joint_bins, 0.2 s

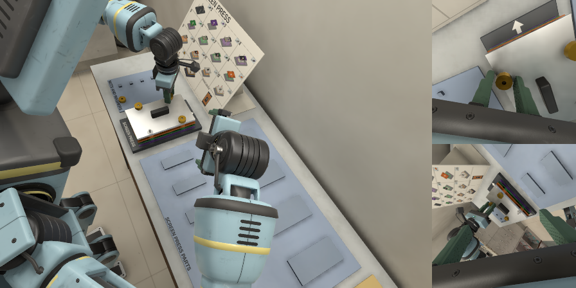R joints 133 71 -80 116 -57 69 90, 459 -225 1100, 20 66 -73, -60 -50 -62, 110. L joints 126 23 -95 92 96 -87 22, 527 81 922, 0 0 -100, -72 -69 0, 32. Torso joints 379. Base. Camera 219 -501 1631, 39 39 -83, 81 -58 10

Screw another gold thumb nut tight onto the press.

128 128 128 128 128 128 128 254 131 127 124 127 130 130 208 74 128 128 128 128
